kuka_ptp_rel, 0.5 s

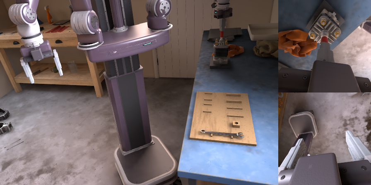R joints 42 -3 34 102 0 47 -42, 300 -405 366, 0 0 -100, 0 -100 0, 94. L joints 97 37 23 80 0 41 -106, 4 638 244, 0 0 -100, -16 -99 0, 0. Torso joints 869. Base. Camera 1156 -324 706, -82 26 -51, 37 92 -13

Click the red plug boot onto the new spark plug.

R: PTP_REL {A1 -0.36, A2 -0.51, A3 -0.04, A4 0.39, A5 -0.12, A6 0.06, A7 0.44}
L: PTP_REL {A1 0.12, A2 2.58, A3 0.54, A4 -1.40, A5 -0.01, A6 -1.59, A7 -0.12}
